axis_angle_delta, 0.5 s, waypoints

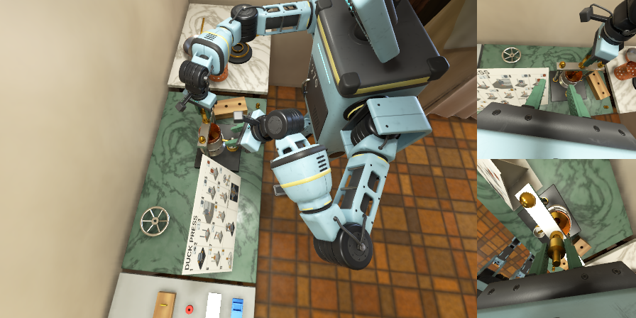R 524 25 1075, 0 0 -100, 85 -53 0, 30. L 422 202 1198, 60 -28 -75, -42 -91 0, 42. Base. Camera 427 522 1801, -3 -37 -93, -100 8 0

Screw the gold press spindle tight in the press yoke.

right position: -0.1 0.0 -0.1; rotation: 0.00 0.00 -1.00 63.3; gripper: 2.7
left position: 0.0 0.0 0.0
base: 0.0 0.0 0.0
